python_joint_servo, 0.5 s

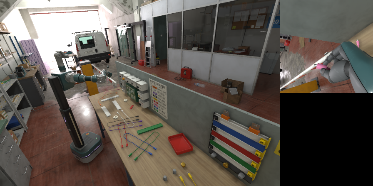R joints 75 67 -81 111 -135 32 -19, 636 -169 1171, 57 81 -12, 61 -52 -61, 1, tips 15 36 124, 16 59 125, 7 45 62, -10 43 56, -22 42 51. Torso joints 799. Base. Camera -813 -1711 1763, 74 51 -44, 52 -85 -11
arm.servo_j([1.306, 1.172, -1.411, 1.938, -2.349, 0.562, -0.339])
arm.gripper.move(0.001)
arm.move_thumb(0.015, 0.036, 0.124)
arm.move_index(0.016, 0.059, 0.125)
arm.move_middle(0.007, 0.045, 0.062)
arm.move_ring(-0.010, 0.043, 0.056)
arm.move_little(-0.022, 0.042, 0.051)
torso.move(0.799)
base.move(0.000, 0.000, 0.000)

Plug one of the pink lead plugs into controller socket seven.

arm.servo_j([1.226, 1.210, -1.179, 1.881, -2.453, 0.204, -0.341])
arm.gripper.move(0.000)
arm.move_thumb(0.017, 0.052, 0.118)
arm.move_index(0.019, 0.042, 0.119)
arm.move_middle(0.006, 0.045, 0.063)
arm.move_little(-0.021, 0.041, 0.051)
torso.move(0.798)
